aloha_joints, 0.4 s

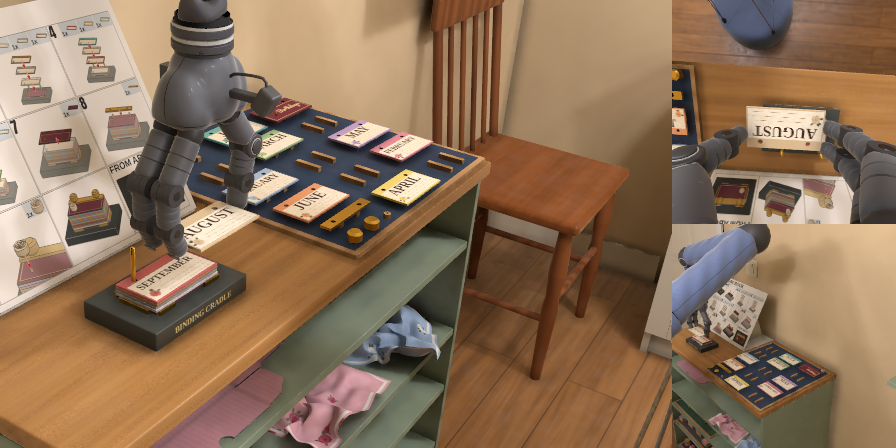R joints 117 8 -111 106 -66 21 109, 656 123 906, -1 0 -100, 20 98 -1, 96, tips 0 -59 177, 15 59 178, -15 59 178. Torso joints 561. Camera 264 881 1346, 27 -84 -46, -94 -34 7
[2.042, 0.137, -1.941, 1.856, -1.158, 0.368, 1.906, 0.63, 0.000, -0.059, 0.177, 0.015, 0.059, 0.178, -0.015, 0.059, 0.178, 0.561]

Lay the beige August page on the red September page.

[2.032, 0.091, -1.939, 1.804, -1.151, 0.370, 1.906, 0.53, 0.000, -0.051, 0.177, 0.015, 0.053, 0.178, -0.015, 0.054, 0.178, 0.561]
